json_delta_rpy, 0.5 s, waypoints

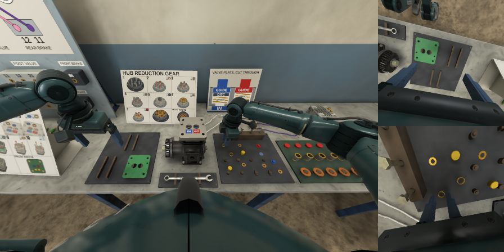R 490 -181 825, 0 0 -100, -100 -1 0, 25. L 371 296 974, 0 0 -100, 0 100 0, 110. Base. Head 0 46. Camera 110 0 1324, 70 0 -72, 0 -100 0

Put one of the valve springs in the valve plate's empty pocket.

{"right": {"position": {"x": 0.0, "y": 1.6, "z": -22.2}, "rotation": {"roll": 0.0, "pitch": -0.2, "yaw": 0.0}}, "left": {"position": {"x": -0.1, "y": -0.4, "z": 0.1}}, "base": {"forward": -0.1, "left": 0.0, "turn_left": 0.0}, "head": {"pan": -0.1, "tilt": -0.1}}
